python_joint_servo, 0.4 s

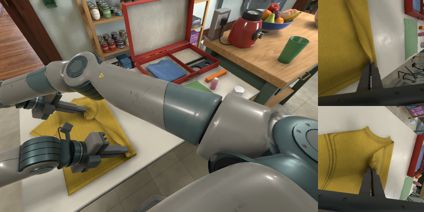R joints 88 -21 -117 39 -92 106 -123, 668 28 24, 0 -65 -76, 0 -76 65, 4. L joints 67 33 -88 137 59 -57 105, 380 -53 24, 1 -65 -76, 1 -76 65, 4. Torso joints 628. Base. Camera 121 -41 549, 54 -36 -76, -55 -83 0
right.servo_j([1.540, -0.358, -2.044, 0.685, -1.602, 1.855, -2.145])
right.gripper.move(0.004)
left.servo_j([1.173, 0.580, -1.544, 2.393, 1.026, -0.999, 1.838])
left.gripper.move(0.004)
torso.move(0.628)
base.move(0.000, 0.000, 0.000)

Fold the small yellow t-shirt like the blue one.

right.servo_j([1.542, -0.352, -2.043, 0.695, -1.601, 1.855, -2.141])
right.gripper.move(0.002)
left.servo_j([1.171, 0.573, -1.543, 2.392, 1.022, -1.001, 1.843])
left.gripper.move(0.003)
